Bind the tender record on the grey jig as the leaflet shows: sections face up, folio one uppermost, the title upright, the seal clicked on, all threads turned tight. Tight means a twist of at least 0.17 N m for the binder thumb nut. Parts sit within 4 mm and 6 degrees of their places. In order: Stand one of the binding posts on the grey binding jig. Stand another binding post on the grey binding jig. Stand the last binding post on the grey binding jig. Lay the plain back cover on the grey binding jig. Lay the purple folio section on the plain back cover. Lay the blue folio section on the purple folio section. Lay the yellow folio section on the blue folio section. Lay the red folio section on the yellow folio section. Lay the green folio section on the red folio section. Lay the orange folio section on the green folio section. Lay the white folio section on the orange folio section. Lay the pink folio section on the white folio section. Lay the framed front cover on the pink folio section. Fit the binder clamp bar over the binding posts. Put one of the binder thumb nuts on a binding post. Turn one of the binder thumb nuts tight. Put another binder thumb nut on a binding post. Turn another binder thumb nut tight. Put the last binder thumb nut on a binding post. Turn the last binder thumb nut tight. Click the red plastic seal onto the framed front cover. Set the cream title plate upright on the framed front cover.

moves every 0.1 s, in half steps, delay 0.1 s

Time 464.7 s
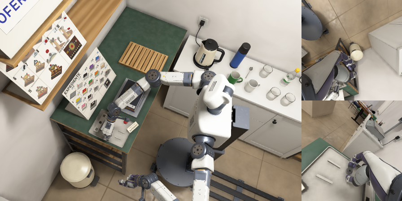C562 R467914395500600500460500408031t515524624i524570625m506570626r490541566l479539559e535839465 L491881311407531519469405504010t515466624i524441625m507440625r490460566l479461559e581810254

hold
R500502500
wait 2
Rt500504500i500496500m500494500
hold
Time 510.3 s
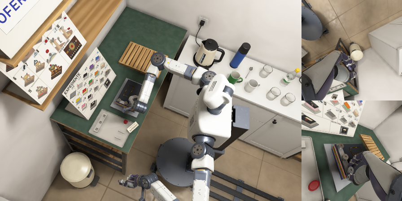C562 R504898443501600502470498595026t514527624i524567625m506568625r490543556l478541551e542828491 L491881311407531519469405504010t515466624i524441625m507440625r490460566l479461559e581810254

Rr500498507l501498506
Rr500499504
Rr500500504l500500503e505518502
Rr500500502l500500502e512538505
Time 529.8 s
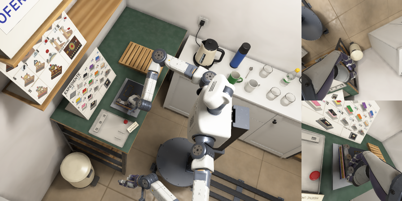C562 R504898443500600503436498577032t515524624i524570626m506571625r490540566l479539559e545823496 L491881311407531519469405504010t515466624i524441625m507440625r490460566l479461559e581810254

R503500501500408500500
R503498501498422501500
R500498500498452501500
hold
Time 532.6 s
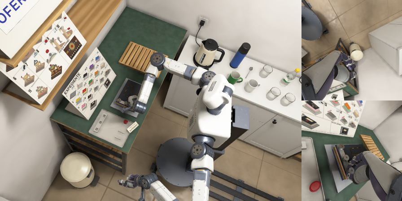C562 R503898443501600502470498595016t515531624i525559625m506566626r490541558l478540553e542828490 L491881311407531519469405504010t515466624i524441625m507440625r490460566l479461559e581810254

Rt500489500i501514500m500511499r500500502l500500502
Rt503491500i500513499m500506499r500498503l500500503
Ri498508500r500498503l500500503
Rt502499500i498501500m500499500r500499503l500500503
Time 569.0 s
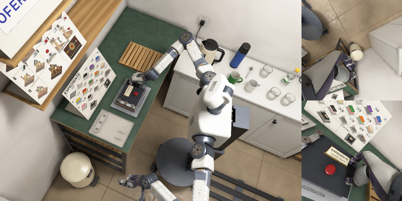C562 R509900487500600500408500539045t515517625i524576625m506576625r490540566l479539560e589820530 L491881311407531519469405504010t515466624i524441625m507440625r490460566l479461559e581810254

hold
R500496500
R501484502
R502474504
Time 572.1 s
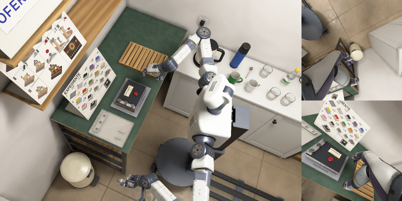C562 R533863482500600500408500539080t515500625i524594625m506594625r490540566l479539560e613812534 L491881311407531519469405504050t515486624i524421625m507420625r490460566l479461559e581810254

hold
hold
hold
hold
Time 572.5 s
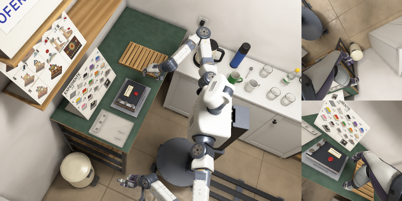C562 R533863482500600500408500539080t515500625i524594625m506594625r490540566l479539560e613812534 L491881311407531519469405504050t515486624i524421625m507420625r490460566l479461559e581810254

done
